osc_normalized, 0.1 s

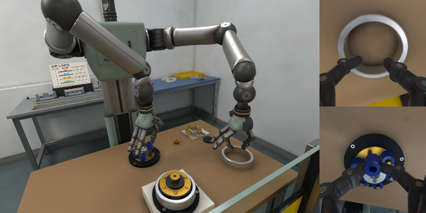R 389 42 99, 0 0 -100, 41 -91 0, 18, tips 0 -19 144, 23 87 141, 0 17 146, -23 87 141. L 553 385 69, 1 -1 -100, 44 90 0, 29, tips 0 24 145, 23 -102 129, 0 -23 147, -23 -102 129. Base. Camera 981 -124 494, -87 33 -36, 38 92 -6

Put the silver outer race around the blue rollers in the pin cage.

[-0.003, 0.002, -0.004, 0.005, 0.002, 0.024, 0.94, 0.000, 0.000, 0.000, 0.000, 0.000, 0.000, 0.000, 0.000, 0.000, 0.000, 0.000, 0.000, 0.000, 0.000, 0.000, 0.000, 0.000, 0.000, 0.54, 0.000, 0.000, 0.000, 0.000, 0.000, 0.000, 0.000, 0.000, 0.000, 0.000, 0.000, 0.000, 0.000, 0.000, 0.000]
